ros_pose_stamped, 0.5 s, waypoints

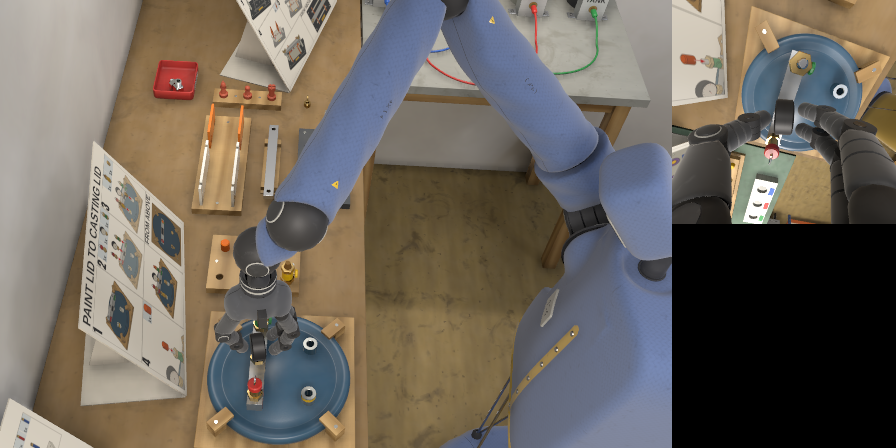R 656 99 142, 1 0 -100, -92 -40 -1, 34, tips 0 -29 177, 15 28 178, -15 27 178. Base. Camera 467 826 1389, 6 -63 -77, -98 -19 7
pose: {position: {x: 0.6562, y: 0.0993, z: 0.1418}, orientation: {x: -0.836, y: 0.549, z: -0.001, w: 0.003}}
gripper: {position: 0.0339}
thumb: {thumb_x: 0.0000, thumb_y: -0.0289, thumb_z: 0.1766}
index: {index_x: 0.0152, index_y: 0.0276, index_z: 0.1783}
middle: {middle_x: -0.0152, middle_y: 0.0272, middle_z: 0.1784}
base: {forward: 0.0000, left: 0.0000, turn_left: 0.000}

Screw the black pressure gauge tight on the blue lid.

pose: {position: {x: 0.6561, y: 0.0989, z: 0.1418}, orientation: {x: -0.834, y: 0.552, z: 0.000, w: 0.003}}
gripper: {position: 0.0243}
thumb: {thumb_x: 0.0000, thumb_y: -0.0239, thumb_z: 0.1766}
index: {index_x: 0.0152, index_y: 0.0226, index_z: 0.1783}
middle: {middle_x: -0.0152, middle_y: 0.0212, middle_z: 0.1784}
base: {forward: 0.0000, left: -0.0001, turn_left: 0.000}
